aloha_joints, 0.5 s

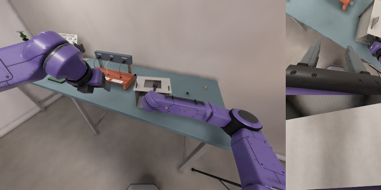R joints 85 29 96 108 7 109 48, 576 -53 31, 71 -7 -70, -9 -100 0, 32. L joints 152 53 67 121 74 98 33, 458 179 229, 56 0 -83, 0 -100 0, 60. Torso joints 617. Base. Head 0 42. Camera 134 0 480, 74 0 -67, 0 -100 0
[2.651, 0.931, 1.164, 2.111, 1.291, 1.705, 0.584, 0.63, 1.484, 0.506, 1.674, 1.893, 0.123, 1.895, 0.838, 0.34, 0.617, 0.000, 0.000, 0.000, 0.000, 0.732]

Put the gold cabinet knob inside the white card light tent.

[2.651, 0.930, 1.164, 2.110, 1.291, 1.705, 0.583, 0.63, 1.484, 0.510, 1.674, 1.897, 0.124, 1.894, 0.839, 0.58, 0.617, 0.000, 0.000, 0.000, 0.001, 0.730]
